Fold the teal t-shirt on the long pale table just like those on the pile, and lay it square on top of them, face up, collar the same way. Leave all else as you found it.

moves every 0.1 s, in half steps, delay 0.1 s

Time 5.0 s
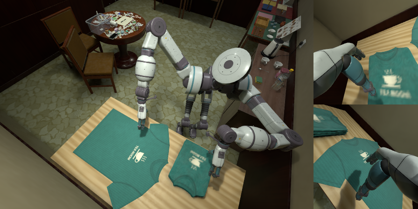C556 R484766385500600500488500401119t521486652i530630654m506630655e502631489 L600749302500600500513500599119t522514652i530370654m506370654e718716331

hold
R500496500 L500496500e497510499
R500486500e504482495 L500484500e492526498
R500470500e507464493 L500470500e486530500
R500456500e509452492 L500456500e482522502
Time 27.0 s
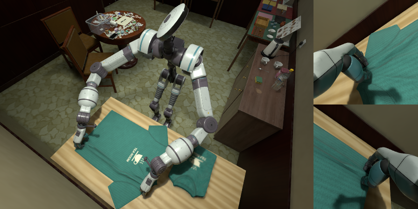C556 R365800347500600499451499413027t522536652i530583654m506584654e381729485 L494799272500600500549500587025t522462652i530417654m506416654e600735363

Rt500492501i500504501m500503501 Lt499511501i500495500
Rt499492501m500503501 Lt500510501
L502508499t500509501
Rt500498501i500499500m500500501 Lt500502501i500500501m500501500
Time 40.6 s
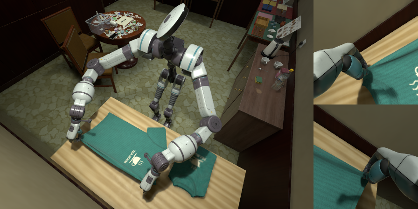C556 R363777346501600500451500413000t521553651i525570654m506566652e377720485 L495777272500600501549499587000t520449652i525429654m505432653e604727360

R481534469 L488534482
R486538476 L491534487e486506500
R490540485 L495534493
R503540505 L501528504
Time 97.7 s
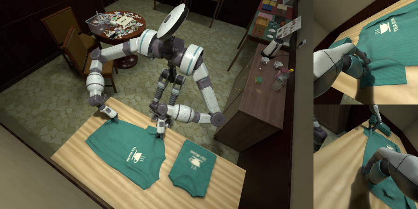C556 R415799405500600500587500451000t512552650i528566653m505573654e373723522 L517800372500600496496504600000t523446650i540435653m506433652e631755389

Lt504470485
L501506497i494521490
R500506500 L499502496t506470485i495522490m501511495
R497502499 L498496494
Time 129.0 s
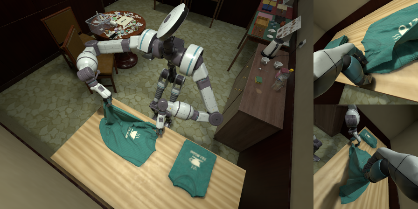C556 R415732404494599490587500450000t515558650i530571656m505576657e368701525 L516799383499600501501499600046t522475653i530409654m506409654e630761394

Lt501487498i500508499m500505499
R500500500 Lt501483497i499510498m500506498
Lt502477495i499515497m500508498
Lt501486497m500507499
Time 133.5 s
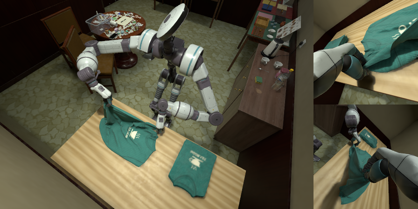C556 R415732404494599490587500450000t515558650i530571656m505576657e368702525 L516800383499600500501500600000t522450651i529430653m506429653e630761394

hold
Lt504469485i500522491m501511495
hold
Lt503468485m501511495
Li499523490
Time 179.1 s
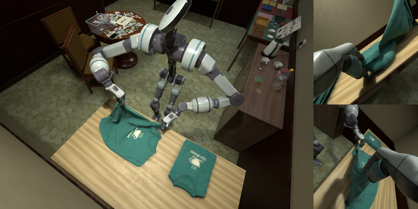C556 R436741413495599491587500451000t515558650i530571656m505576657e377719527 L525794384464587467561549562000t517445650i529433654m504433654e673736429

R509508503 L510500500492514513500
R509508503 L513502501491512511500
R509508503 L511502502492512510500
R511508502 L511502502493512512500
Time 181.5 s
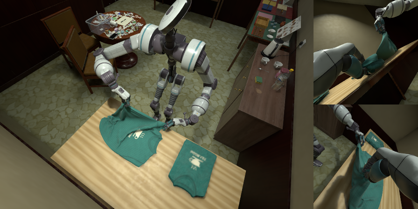C556 R445749416495599491587500451000t515558650i530571656m505576657e379723528 L534796386422557473553582520000t518445651i529433654m504433654e647769497

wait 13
L504496499
L507494500
L508494502
L510494500
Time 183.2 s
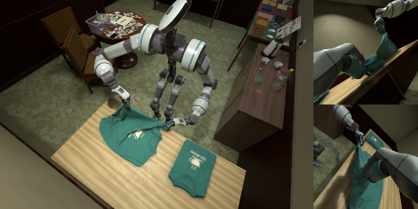C556 R445749416495599491587500451000t515558650i530571656m505576657e379723528 L534796386422557473553582520000t518445650i529433654m504433654e647769497

L511494502m503514493
L513492501
L511492502
L511492502
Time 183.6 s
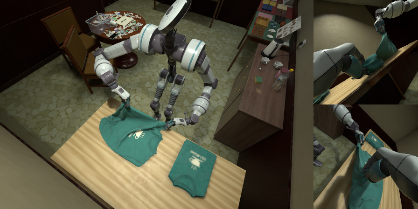C556 R445749416495599491587500451000t515558650i530571656m505576657e379723528 L535796387422557473553582520000t518445650i529433654m505432655e648768498

L512492504
L514490503
L514490503
L514490503
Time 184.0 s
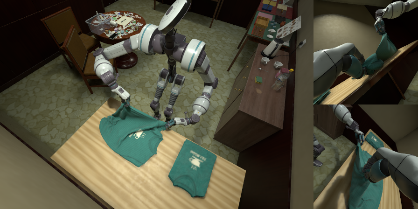C556 R445749416495599491587500451000t515558650i530571656m505576657e379723528 L536795387422557473554582520000t518445650i529433654m505432655e648767499

L517490503
L517488503
L517488503
L517488503
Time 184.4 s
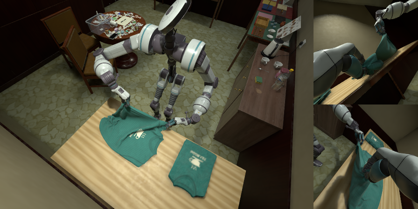C556 R445749415495599491587500451000t515558650i530571656m505576657e379723528 L537795388422557473554582520000t518445651i529433654m506431656e649767500

L519488504497498502500
L521486505e498496518
L521486505e500494517
L521484505e503492515
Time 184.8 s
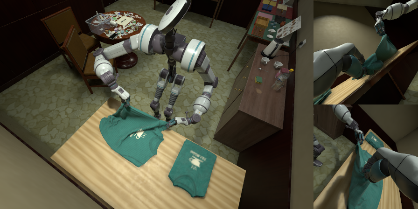C556 R445749415495599491587500451000t515558650i530571656m505576657e379723528 L538795388422556473553583519000t517445651i529433654m506431656e649767501

L523484506
L524486508
L523484506t509468484
L523484506
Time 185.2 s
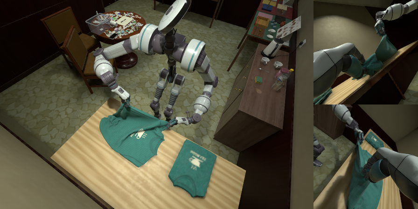C556 R445749415495599491587500451000t515558650i530571656m505576657e379723528 L540794389422557473553582519000t517446651i529433654m505430657e649766502

L523484506m501518490
L523484506
L525482505t509468484
L526482506i500525488
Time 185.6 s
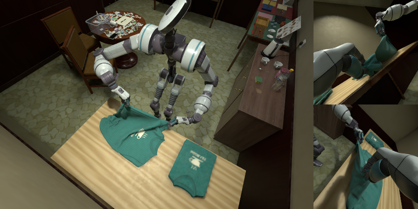C556 R445749415495599491587500451000t515558650i530571656m505576657e379723528 L541794389422557473553582519000t517446651i528433654m504430657e649765503

L526482506497498502500
L524484508
L526484509
L526482509
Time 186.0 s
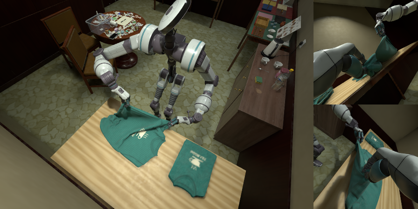C556 R445749415495599491587500451000t515558650i530571656m505576657e379723528 L542793390422556473553583519000t519446651i531434654m504432656e650765504

L527480508
L527480508t507467483
L528480510
L531480510
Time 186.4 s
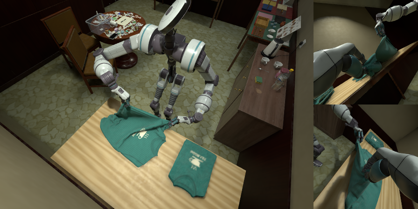C556 R445749415495600491587500451000t515558650i530571656m505576657e379723528 L543793390422557473553582519000t519446651i531434654m504432656e650764504

L531480510498498504500
L531478510
L532478512m503516491
L534476511
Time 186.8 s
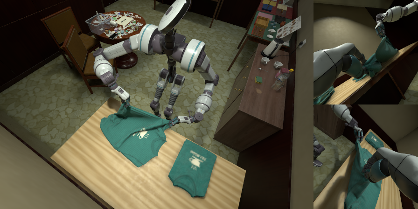C556 R444749415495600491587500451000t515558650i530571656m505576657e379723528 L544793391422556472553583519000t519446651i531433654m503432656e650763506

L534478511m503515492
R506496505 L505498504500500500500t507466483
hold
hold
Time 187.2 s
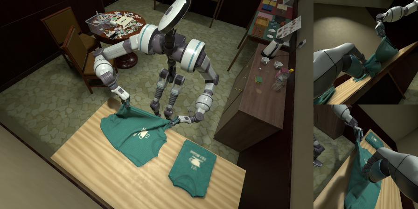C556 R445749415495600491587500451000t515558650i530571656m505576657e379723528 L544793391422557472553582520000t519446651i532433654m504433655e651763505

hold
hold
hold
hold
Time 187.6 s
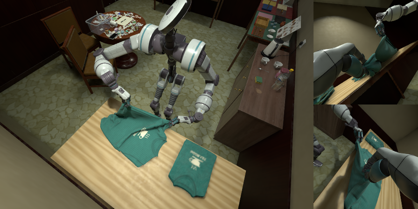C556 R445749415495599491587500451000t515558650i530571656m505576657e379723528 L544793391422557473553582520000t519446652i532433655m504433655e651763505

hold
hold
hold
hold
hold
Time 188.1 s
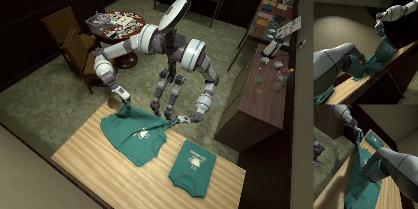C556 R445749415495599491587500451000t515558650i530571656m505576657e379723528 L544793391422557473553582520000t519446652i532433655m504433655e651763505

hold
L515488504
L516488506
L519486506
L520486508
L523486509498500504500
L526484509
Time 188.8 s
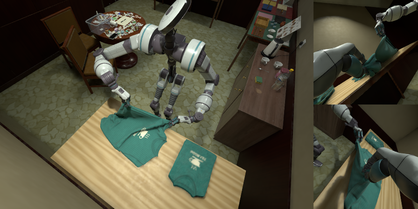C556 R445749415495600491587500451000t515558650i530571656m505576657e379724528 L544793391423557473553582520000t519446652i532433655m504433655e651763505

L526484509
L526482509
L528482510
L530482511
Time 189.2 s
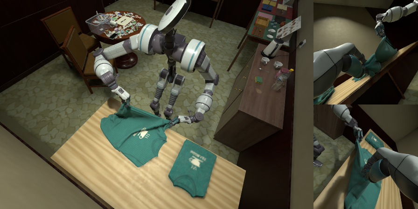C556 R445749415495600491587500451000t515558650i530571656m505576657e379724528 L545793391422556473553583519000t519446652i532433655m504433655e651763506

L531480513
L533478514
L535478515
L536478514
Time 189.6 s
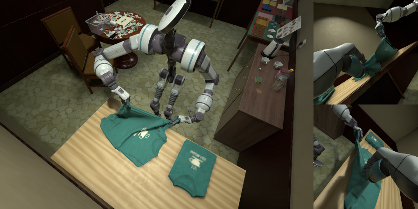C556 R445749415495600491587500451000t515558650i530571656m505576657e379724528 L546793392422557473553582519000t519446652i532433655m504433656e651762506

L536476514
L539476515i497527488
L540474516i497527487
L540474516m502516491
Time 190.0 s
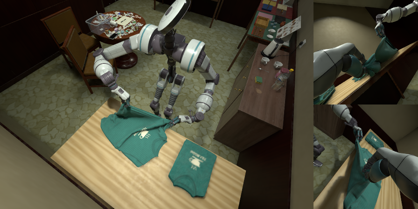C556 R445749415495600492587500451000t515558650i530571656m505576657e379724528 L546793392422557473553582520000t519446652i532432655m504433656e652762507

L540472516t507465482
L543474517496498505500i498529486
L543474517m504515492
L537478516
